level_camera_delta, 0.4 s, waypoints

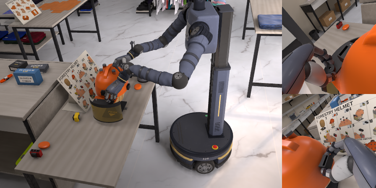R -245 938 1622, -23 42 -88, -97 0 25, 29, tips 15 24 124, 25 69 125, 8 69 125, -10 43 56, -22 42 51. L -271 964 1325, -25 97 7, 68 12 72, 19, tips 16 -29 124, 24 -63 125, 6 -64 125, -10 -40 65, -21 -39 58. Base. Camera 1163, -5 58 81, 100 9 0

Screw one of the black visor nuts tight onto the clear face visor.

R500500500500500500485t505544479i496475491m498478491r500499500l500500500 L501499498500572501484t500485496i499507498m499507497r500500497l501500497 B500500500
